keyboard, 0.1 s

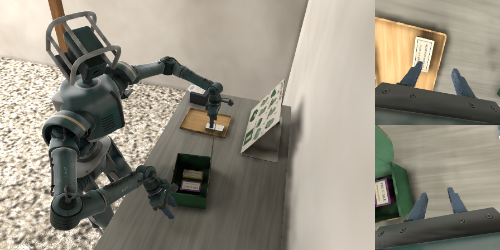R -38 1012 750, 45 89 -7, -16 0 -99, 46. L 165 1043 1360, 2 100 -1, -32 0 -95, 66. Base. Camera 1136, 1 62 79, 100 -2 0

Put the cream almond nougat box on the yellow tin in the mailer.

L> d4 f1 w12
